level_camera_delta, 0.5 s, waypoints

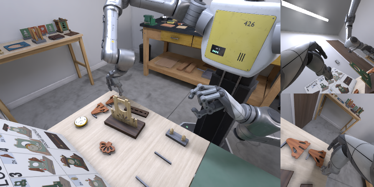R -151 477 634, 4 99 -10, -72 10 68, 43, tips 12 10 131, 16 92 132, 6 47 80, -11 43 71. L 161 322 352, -95 31 5, 29 93 -24, 20, tips 16 -25 123, 17 -76 124, 7 -47 80, -11 -44 71. Base. Camera 539, -1 61 79, 100 2 0

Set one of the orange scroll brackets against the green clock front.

R487512509492504491501t500500500m500500500r500500501 L499500501500500500500t500500500i500499500m500500500r500501500 B500500500
